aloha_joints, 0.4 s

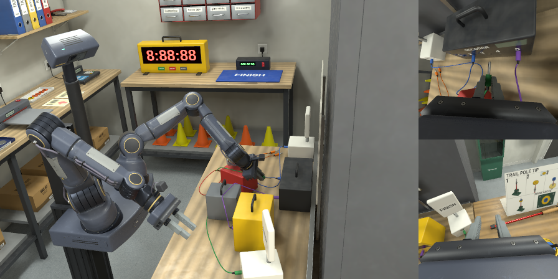R joints 53 1 38 120 76 -7 84, 505 -360 1151, 81 -14 -57, -17 -98 0, 32. L joints 29 58 37 87 72 -62 51, 626 337 922, 43 45 -78, 0 -86 -50, 13. Torso joints 586. Base. Camera 873 -1304 1957, -25 86 -45, 97 24 -8
[0.503, 1.016, 0.640, 1.515, 1.258, -1.082, 0.893, 0.12, 0.926, 0.017, 0.670, 2.099, 1.330, -0.122, 1.474, 0.29, 0.586, 0.000, 0.000, 0.000]

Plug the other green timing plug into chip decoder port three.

[0.528, 1.066, 0.623, 1.344, 1.303, -1.026, 0.743, 0.00, 0.925, 0.017, 0.670, 2.098, 1.331, -0.122, 1.472, 0.29, 0.586, 0.000, 0.000, 0.000]
